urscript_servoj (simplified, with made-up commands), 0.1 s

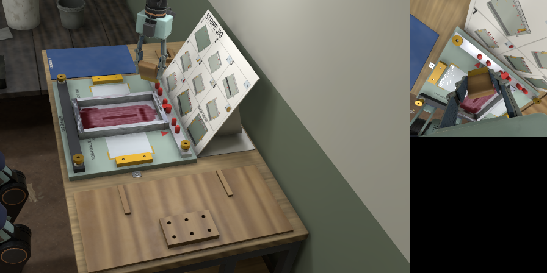R joints -32 52 -36 79 25 63 120, 589 80 119, -8 -10 -99, 80 -59 0, 59. Torso joints 392. Base. Camera 251 -1200 943, 31 71 -63, 94 -31 12
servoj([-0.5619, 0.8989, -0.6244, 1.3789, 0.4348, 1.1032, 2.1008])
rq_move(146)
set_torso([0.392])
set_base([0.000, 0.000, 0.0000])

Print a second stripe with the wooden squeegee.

servoj([-0.5953, 0.9657, -0.5586, 1.2163, 0.3121, 1.1497, 1.8770])
rq_move(164)
